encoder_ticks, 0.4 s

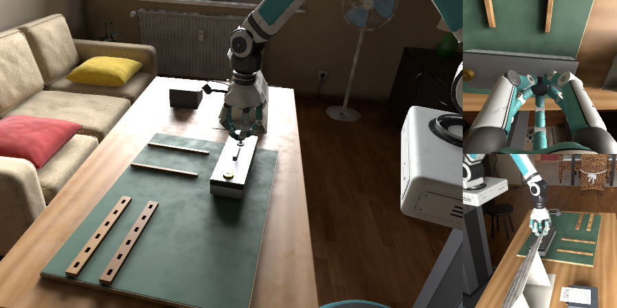R joints 10 34 107 1 38 118, 567 -92 111, 1 0 -100, -63 -78 -1, 25, tips 0 -21 146, 20 -6 147, 12 17 147, -12 16 146, -19 -6 147. Torso joints 738. Base. Camera 272 752 591, 30 -80 -53, -92 -38 5
2167,2436,3270,2055,2482,3389,25,0,-21,146,20,-6,147,12,17,147,-12,16,146,-19,-6,147,738,0,0,2048

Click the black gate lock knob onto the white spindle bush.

2188,2449,3261,2048,2480,3382,11,0,-8,140,1,0,136,1,0,136,-2,3,137,0,0,136,738,0,0,2048
